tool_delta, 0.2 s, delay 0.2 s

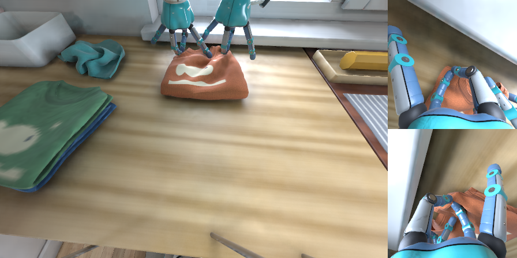R 94 212 425, -1 100 8, -38 7 -92, 0, tips 0 -8 120, 81 0 120, 0 5 119, -80 0 120. L -40 224 441, 2 100 8, 39 -8 92, 0, tips 0 6 122, 96 0 109, 0 -5 121, -94 0 111. Base. Head 0 56. Camera 239, 0 83 56, 100 0 0

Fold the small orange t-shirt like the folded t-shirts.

R500501501t500524481i498500500m500470471r503500501 L500499500t500493501i501500499m500506504r498500498 B500500500
